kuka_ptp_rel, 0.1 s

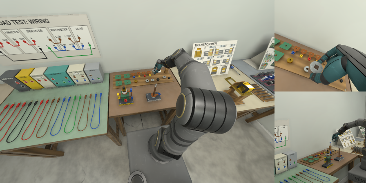R joints 28 -2 6 110 37 42 -24, 487 -63 202, 8 37 -92, 98 -21 0, 16, tips 13 20 104, 14 58 105, 6 38 53. Torso joints 476. Base. Head -10 52. Camera 13 146 613, 61 -11 -79, -17 -99 0

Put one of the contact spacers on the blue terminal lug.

PTP_REL {A1 0.42, A2 -1.23, A3 -1.43, A4 2.07, A5 1.05, A6 3.39, A7 -5.51}
GRIP(0.3)
